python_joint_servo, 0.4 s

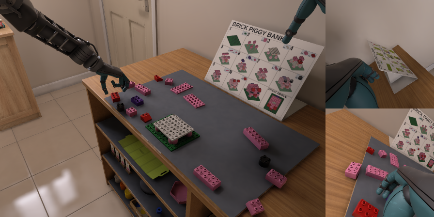R joints -34 58 -83 99 -98 -29 90, -182 -198 61, 0 1 -100, 27 96 1, 58, tips 15 11 125, 24 83 125, 6 83 125, -10 40 66. L joints 66 21 -81 115 32 -98 85, 459 -29 406, 0 0 -100, -100 0 0, 96, tips 15 12 123, 21 -106 124, 4 -106 125, -13 -107 122. Torso joints 604. Base. Camera 680 -590 614, -66 49 -58, 60 80 -1
right.servo_j([-0.601, 1.021, -1.454, 1.729, -1.712, -0.512, 1.565])
right.gripper.move(0.058)
right.move_thumb(0.015, 0.011, 0.125)
right.move_index(0.024, 0.083, 0.125)
right.move_middle(0.006, 0.083, 0.125)
right.move_ring(-0.010, 0.040, 0.066)
left.servo_j([1.154, 0.362, -1.409, 2.005, 0.566, -1.709, 1.479])
left.gripper.move(0.096)
left.move_thumb(0.015, 0.012, 0.123)
left.move_index(0.021, -0.106, 0.124)
left.move_middle(0.004, -0.106, 0.125)
left.move_ring(-0.013, -0.107, 0.122)
torso.move(0.604)
base.move(0.000, 0.000, 0.000)

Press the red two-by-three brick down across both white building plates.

right.servo_j([-0.598, 1.016, -1.457, 1.721, -1.718, -0.512, 1.573])
right.gripper.move(0.055)
right.move_thumb(0.015, 0.013, 0.125)
right.move_index(0.024, 0.081, 0.125)
right.move_middle(0.006, 0.081, 0.125)
right.move_ring(-0.010, 0.040, 0.067)
